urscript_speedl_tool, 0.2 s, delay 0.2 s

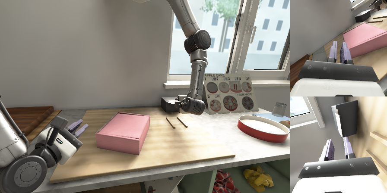R 206 261 742, -14 25 96, 5 97 -24, 30. L -203 228 382, 29 -11 95, 76 62 -16, 13. Base. Camera 378, 1 29 96, 100 -3 0

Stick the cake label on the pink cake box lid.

speedl(in_tool([0.005, -0.001, 0.004, 0.03, 0.00, 0.02]), a=5) # right
rq_move(175) # right
speedl(in_tool([0.000, 0.000, 0.000, 0.00, 0.00, 0.00]), a=5) # left
rq_move(221) # left
set_base([0.000, 0.000, 0.00])
